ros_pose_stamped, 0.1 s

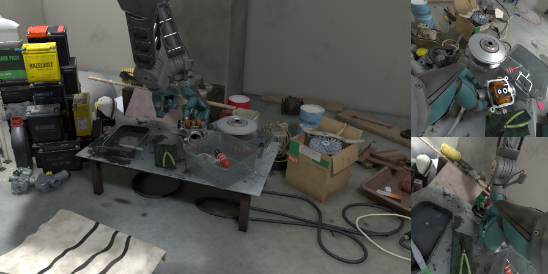R 384 11 118, 1 1 -100, 40 92 1, 0, tips 17 38 106, 19 52 108, 7 44 66, -10 42 59. L 477 65 59, -28 -70 -66, -89 -8 46, 17, tips 15 -24 124, 15 -67 125, 7 -45 63, -10 -43 56. Base. Camera 459 -1126 639, 4 89 -46, 100 -4 2
right_pose: {position: {x: 0.3844, y: 0.0112, z: 0.1181}, orientation: {x: 0.206, y: 0.979, z: 0.004, w: 0.002}}
right_gripper: {position: 0.0000}
right_thumb: {thumb_x: 0.0174, thumb_y: 0.0380, thumb_z: 0.1062}
right_index: {index_x: 0.0191, index_y: 0.0518, index_z: 0.1080}
right_middle: {middle_x: 0.0068, middle_y: 0.0443, middle_z: 0.0665}
right_ring: {ring_x: -0.0098, ring_y: 0.0419, ring_z: 0.0594}
left_pose: {position: {x: 0.4770, y: 0.0653, z: 0.0592}, orientation: {x: 0.726, y: -0.552, z: 0.109, w: 0.397}}
left_gripper: {position: 0.0171}
left_thumb: {thumb_x: 0.0154, thumb_y: -0.0240, thumb_z: 0.1243}
left_index: {index_x: 0.0153, index_y: -0.0671, index_z: 0.1250}
left_middle: {middle_x: 0.0068, middle_y: -0.0452, middle_z: 0.0630}
left_ring: {ring_x: -0.0099, ring_y: -0.0427, ring_z: 0.0561}
base: {forward: 0.0000, left: 0.0000, turn_left: 0.000}

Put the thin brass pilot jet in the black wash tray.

right_pose: {position: {x: 0.3562, y: 0.0232, z: 0.1092}, orientation: {x: 0.212, y: 0.977, z: 0.003, w: 0.003}}
right_thumb: {thumb_x: 0.0176, thumb_y: 0.0408, thumb_z: 0.1050}
right_index: {index_x: 0.0191, index_y: 0.0499, index_z: 0.1069}
right_middle: {middle_x: 0.0067, middle_y: 0.0439, middle_z: 0.0670}
right_ring: {ring_x: -0.0098, ring_y: 0.0418, ring_z: 0.0598}
left_pose: {position: {x: 0.4770, y: 0.0662, z: 0.0589}, orientation: {x: 0.726, y: -0.551, z: 0.109, w: 0.396}}
left_gripper: {position: 0.0021}
left_thumb: {thumb_x: 0.0147, thumb_y: -0.0331, thumb_z: 0.1223}
left_index: {index_x: 0.0157, index_y: -0.0598, index_z: 0.1232}
left_middle: {middle_x: 0.0068, middle_y: -0.0447, middle_z: 0.0634}
left_ring: {ring_x: -0.0099, ring_y: -0.0428, ring_z: 0.0564}
